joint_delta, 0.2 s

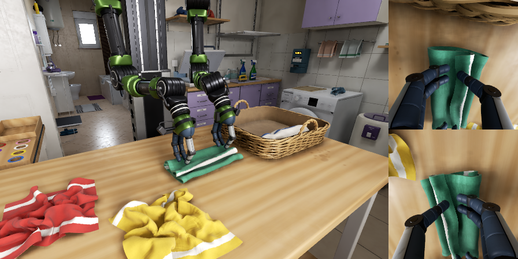R joints -12 8 88 -7 -55 -170, 583 -126 929, 3 0 -100, -100 -6 -3, 14, tips 0 -16 145, 12 15 147, -12 15 147. L joints -23 8 88 -21 -60 -147, 559 59 929, 3 0 -100, 99 10 3, 13, tips 0 16 146, 12 -15 146, -12 -15 146. Torso joints 777. Base. Camera 1112 -398 1263, -80 47 -36, 51 86 0

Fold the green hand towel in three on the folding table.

R499496497499507502501t500500500i500500500m500500500 L498496498498506505501t500501500i500500500m500500500 B500500500
